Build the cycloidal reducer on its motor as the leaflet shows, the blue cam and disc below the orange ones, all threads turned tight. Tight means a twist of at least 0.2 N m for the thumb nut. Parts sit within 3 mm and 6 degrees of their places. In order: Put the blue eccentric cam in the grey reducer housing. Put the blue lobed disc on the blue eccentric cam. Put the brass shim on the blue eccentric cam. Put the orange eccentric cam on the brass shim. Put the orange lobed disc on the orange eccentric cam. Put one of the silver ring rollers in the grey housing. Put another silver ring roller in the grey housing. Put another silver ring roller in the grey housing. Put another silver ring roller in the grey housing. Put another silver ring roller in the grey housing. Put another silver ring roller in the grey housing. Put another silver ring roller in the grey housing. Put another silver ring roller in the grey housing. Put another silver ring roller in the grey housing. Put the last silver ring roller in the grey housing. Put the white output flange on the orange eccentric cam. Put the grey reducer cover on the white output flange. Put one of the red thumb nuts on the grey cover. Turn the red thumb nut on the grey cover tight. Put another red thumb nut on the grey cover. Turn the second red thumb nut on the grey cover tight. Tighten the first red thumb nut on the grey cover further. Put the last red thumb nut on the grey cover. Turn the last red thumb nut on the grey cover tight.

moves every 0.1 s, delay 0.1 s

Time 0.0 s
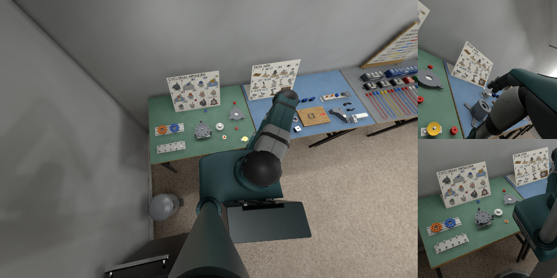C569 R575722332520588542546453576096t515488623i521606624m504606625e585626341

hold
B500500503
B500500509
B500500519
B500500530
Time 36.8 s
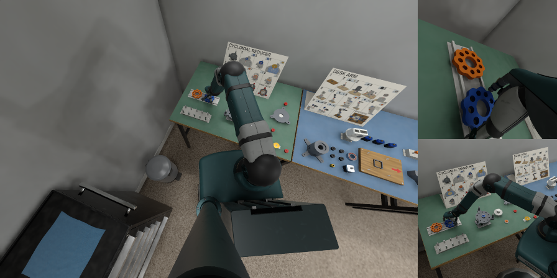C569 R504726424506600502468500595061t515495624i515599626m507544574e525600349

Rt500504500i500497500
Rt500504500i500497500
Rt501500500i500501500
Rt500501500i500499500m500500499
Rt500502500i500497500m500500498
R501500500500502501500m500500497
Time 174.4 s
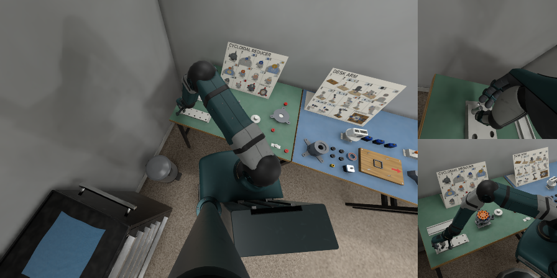C569 R456719391500600500444500583015t515532624i524562625m506561625e498588335

R501504500500500500500
hold
hold
R500500500t500505500i500495500m500495500
hold
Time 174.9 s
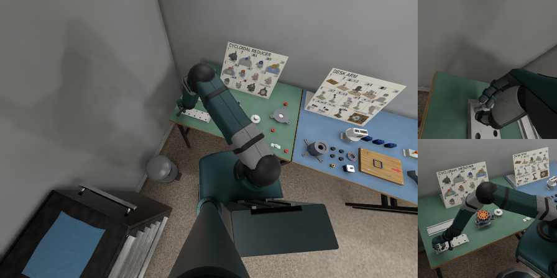C569 R456721391500600500444500583015t515532624i524562625m506561625e498590335

Rt500505500i500495500m500494500
Rt500505500i500495500m500494500
Rt500505500i500495500m500494500
Rt500500499i500494500m500500499
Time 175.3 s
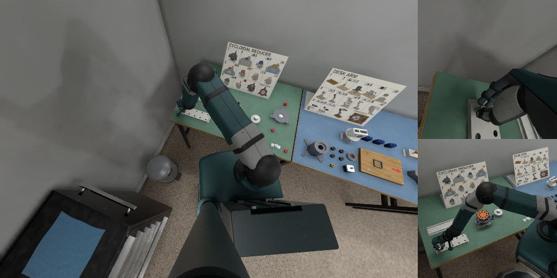C569 R456721391500600500444500583003t515537625i524555626m507555626e498590335

Rt500504498i499498499m500498498
Rt501509497i498498498m499497498
Rt501508498
Rt501506499i499498499m500497499
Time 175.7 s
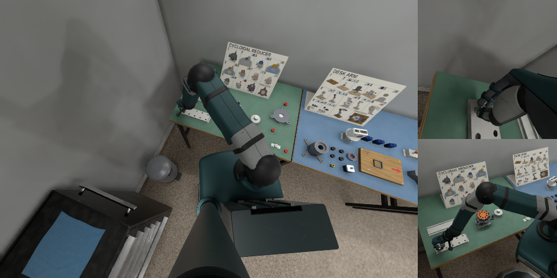C569 R456721391500600500444500583001t515538624i524555625m506554625e498590335

Rt501504499i499496499
hold
R500499500
R500495500
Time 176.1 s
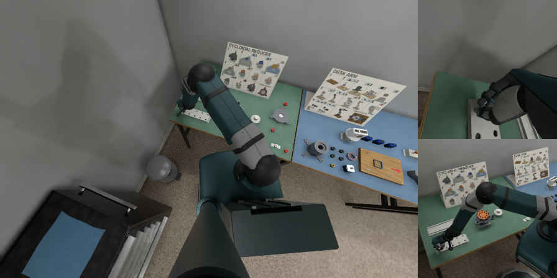C569 R456721391500600500444500583001t515538624i524555626m507554625e498590335

R500491500
R500486500
R504482499
R514475497500502500500
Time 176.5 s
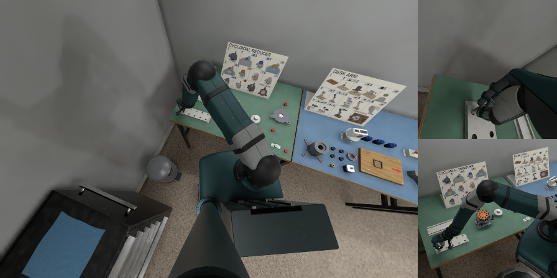C569 R456717391500600500444500583001t515538624i523555626m507554625e499587335

R527470494500504500500
R540472492500506500500t499505499i500497499
R549478490500507500500t499506498
R553482489499508500500i499496498m499496498
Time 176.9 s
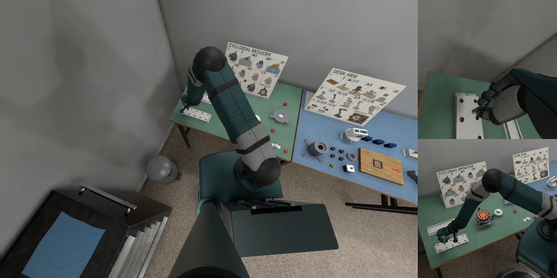C569 R468706388500600501449499586001t515538625i524555626m507554625e504575333

R554483489499509499500t500507497
R555483489499509499500
R555483489500510499500t501507498m500496498
R555483490500510500500
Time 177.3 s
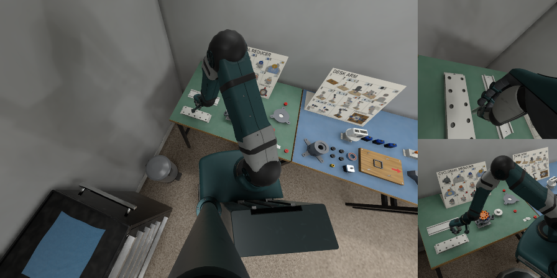C569 R489699383500600500460500592000t514539624i524554625m506553625e515564332

R555483490500511500500
R556484490499511499500
R556484490499512499500
R557486489500513500500
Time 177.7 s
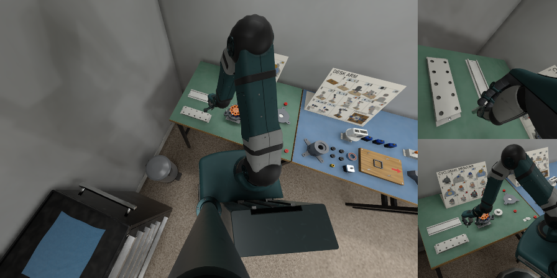C569 R511692379500600500475500597000t514539624i524555625m506553625e527556329

R557489489500513500500
R558494489500514499500
R558500489499514499500
R555507490499514499500
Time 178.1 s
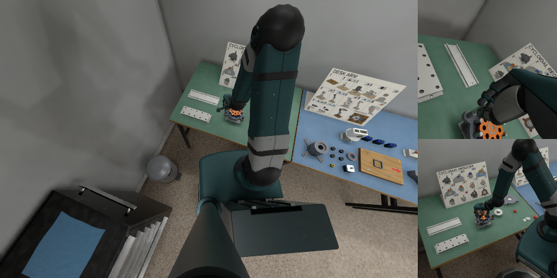C569 R533688374499600500493500600000t514539624i524555625m506553625e539550326

R549513491500513499500
R534517494500509499500
R519516497
R508510499500502499500
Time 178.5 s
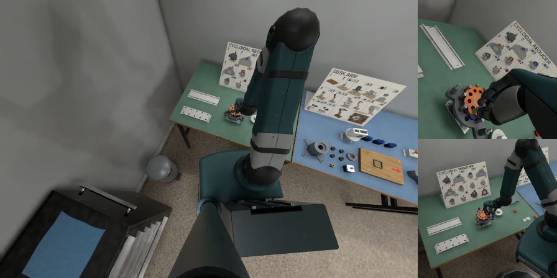C569 R549693371500600500508500600000t514539624i524555625m506553625e549553328

Rt500504499i500498500m500497499
R502500500
hold
hold
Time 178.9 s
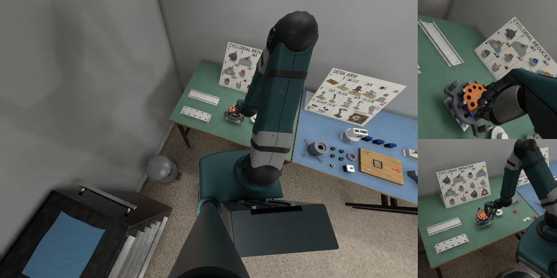C569 R550695371500600500509500600001t514538624i524555626m506554625e550555330

R500502500
R501505500
R501506500t500506498i499497499m500496498
R500506500499500500500
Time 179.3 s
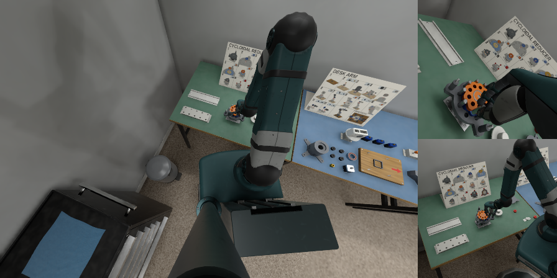C569 R550696371500600500509500600001t514538624i524555626m506554625e550556331

R500506500
R500506500t501506498m500495498
R500506500t501507498
R500506500
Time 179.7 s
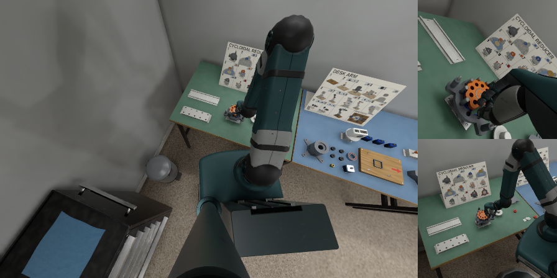C569 R550699371500600499509501600001t514538624i524555626m507553625e551558333

R500505500t500507498
R500505500
R500506500i499496499
R500506500
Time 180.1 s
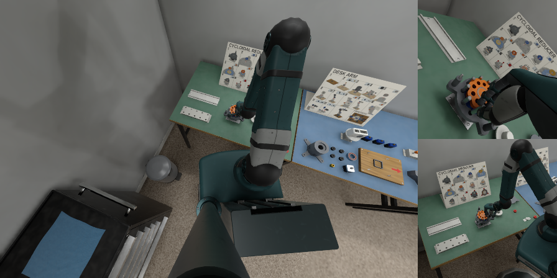C569 R550701371500600499509501600001t515538624i524555626m507553626e551560335

R500505501m499495497
R500505501
R500505500
R500504500
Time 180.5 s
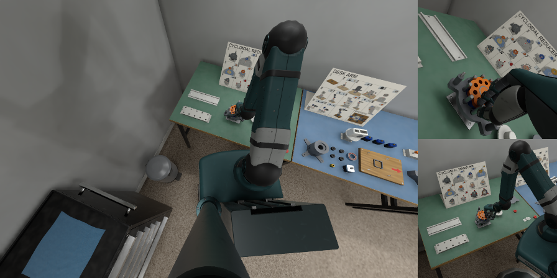C569 R550703371500600499509501600000t514538624i524554626m506553625e551562336

R500503500
R500502500
R500502500
hold
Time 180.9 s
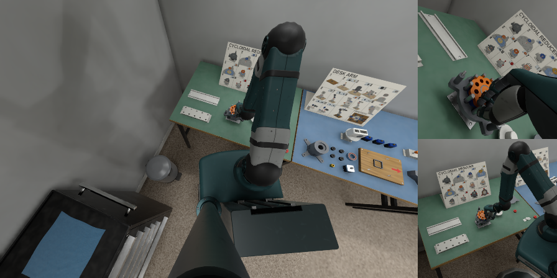C569 R550704371500600499509501600000t514538624i524554626m506552625e551563337

hold
R500500500
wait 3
Rm500497499
Rt500504499i500498499m500498499
R501501499t500499500i500501500m500501500
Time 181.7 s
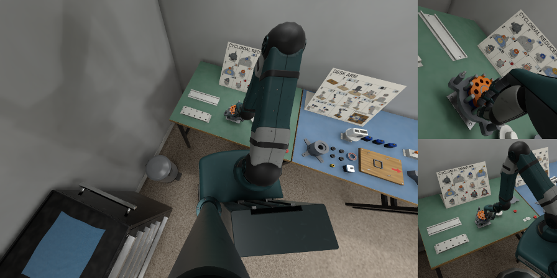C569 R550704371500600499509501600000t514538624i524554626m506552625e551563337

Rt500497500i500503500m500502500
Rt500495500i500504500m500504500
R500501500t500494500i500507500m500508500
Ri499506499m500508500
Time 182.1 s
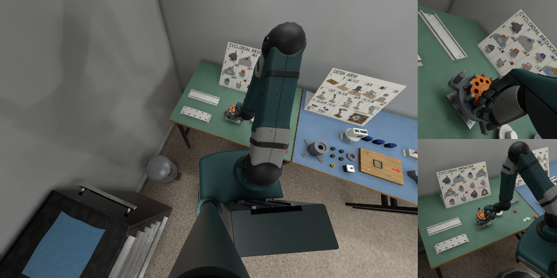C569 R551705371500600499509501600005t514536624i524557626m506554625e551564337

Rt501499500i499503500m500505501
Rm500501501
Ri500499500
hold
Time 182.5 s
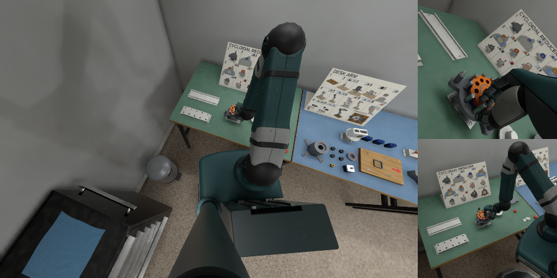C569 R551705371500600499509501600015t515532624i524562626m506562625e551564337

R500494500
R500485500
R500479500
R500478500
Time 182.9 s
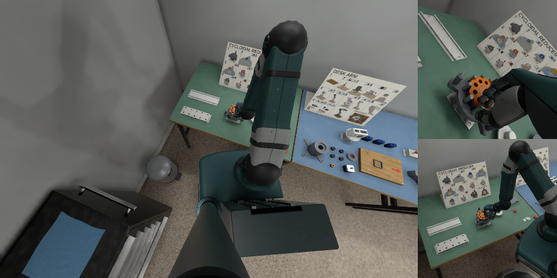C569 R551702371500600499509501600014t515533624i524561625m506561626e551561335

R500483500
hold
hold
hold
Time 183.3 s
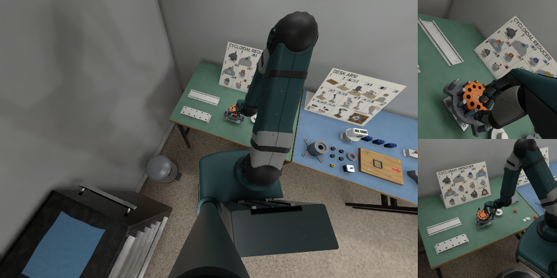C569 R551695371500600499509501600014t515533624i524561625m506561626e551555331

hold
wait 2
R499499500
hold
hold
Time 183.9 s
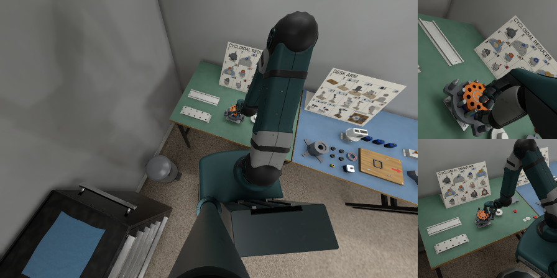C569 R550695371500600499509501600014t515533624i524561625m506561626e550555331

R500502500t500499500i500501500m500501500
R502510502t500498500i500502500m500502500
R503518504
R502522503
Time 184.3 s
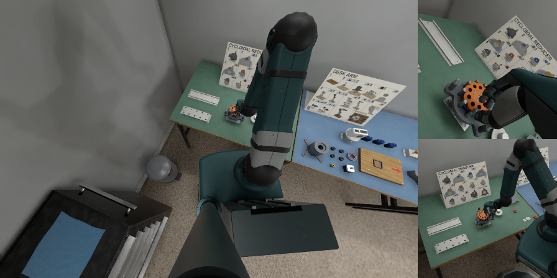C569 R551697371500600499509501600015t515532624i524562625m506562626e551556332

R501520501
R500512500
hold
hold
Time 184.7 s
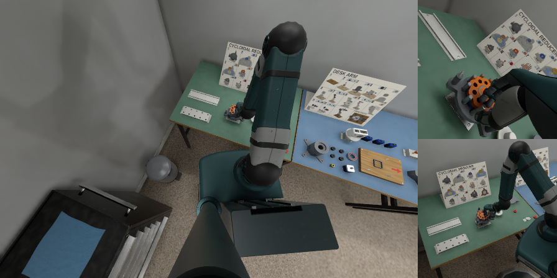C569 R551704372500600499509501600017t515531624i524563625m506563626e551563337

hold
Rt500505500i500495500m500494500
hold
Rt500505500i500495500m500494500
Rt500505500i500495500m500494500
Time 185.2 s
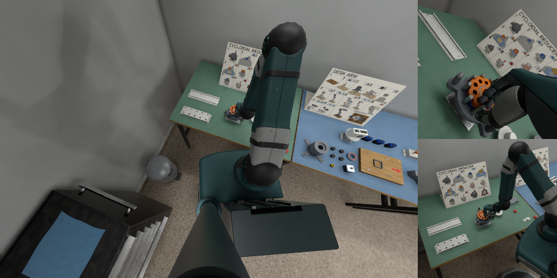C569 R551704372500600499509501600011t515534624i524560626m506559626e551564337

Rt500504500i500495500m500494500
Rt500504500i500494500m500494500
Rt500505500i500495500m500497499
Rt500503500i500497500
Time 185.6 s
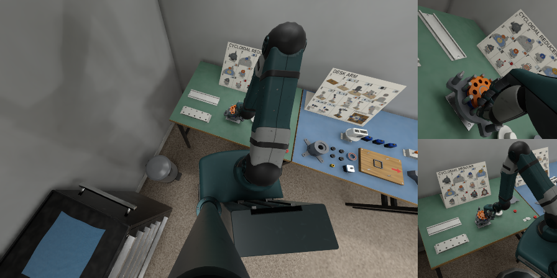C569 R551704372500600499509501600000t515539624i524554626m506552626e551563337

R500500499t500501499i500499499m500499499
R499500498
R498499497t500503499i500498499m500497499
R498499496m500499500
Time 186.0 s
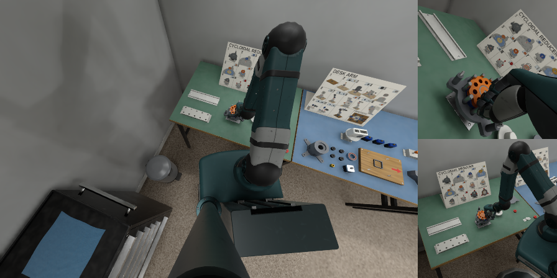C569 R551704371500600499509501600000t515540624i524552625m506551625e551563337

R498499496m500499500
hold
Ri499499500
hold
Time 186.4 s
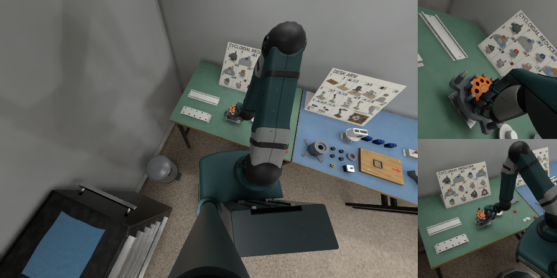C569 R550704370500600499509501600000t515541624i524551625m507551626e551563337

hold
Rt500501500i500500499m500500499
Rt500497500i500504500m500504500
Rt500493500i500509500m500509500
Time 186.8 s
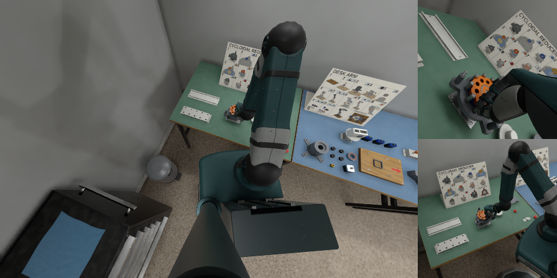C569 R550704370500600499509501600000t515541624i524551625m507551625e551563337

Rt500492500i500510500m500510500
Rm500508500
hold
Rm500501500
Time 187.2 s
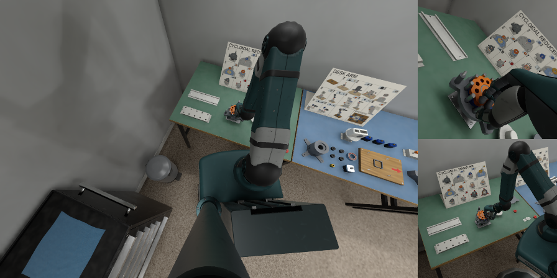C569 R550704370500600499509501600012t515534624i524560625m507561625e551563337

hold
hold
hold
R500496500
R500488500
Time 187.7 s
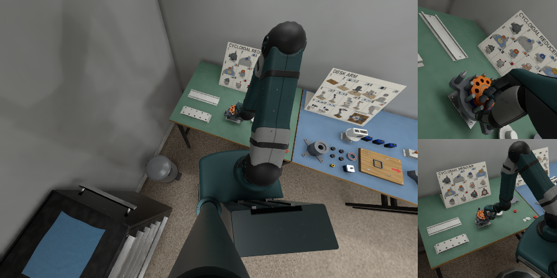C569 R550704370500600499509501600014t515533624i524562625m507562625e551563337

R500481500
R500479500
R500484499
R500492500
